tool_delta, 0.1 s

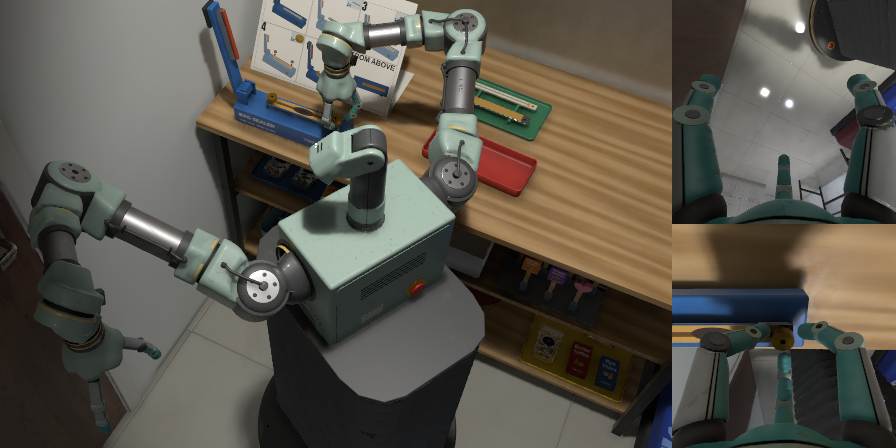R 12 1306 1295, 0 100 0, 56 0 -83, 38, tips 0 -27 147, 23 13 146, -23 14 146. L -366 1136 518, 0 100 0, 82 0 57, 142, tips 0 82 147, 71 -41 147, -71 -41 147. Camera 2187, 1 80 59, 100 -1 0

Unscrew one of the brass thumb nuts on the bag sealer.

R500500500500500566501t500500500i500500500m500500500 L500500500500500500500
